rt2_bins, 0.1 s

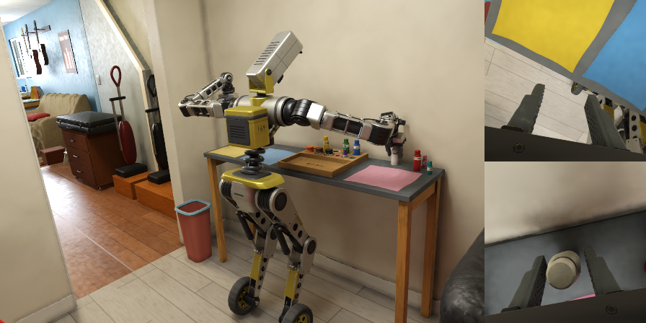R 533 -392 54, 42 0 -91, -1 -100 0, 45. L 259 466 252, 0 0 -100, 25 -97 0, 50. Base. Camera -1152 -1114 598, 65 70 -29, 71 -70 -9

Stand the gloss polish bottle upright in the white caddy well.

0 128 128 128 128 128 128 160 128 128 128 128 128 128 139 128 128 128
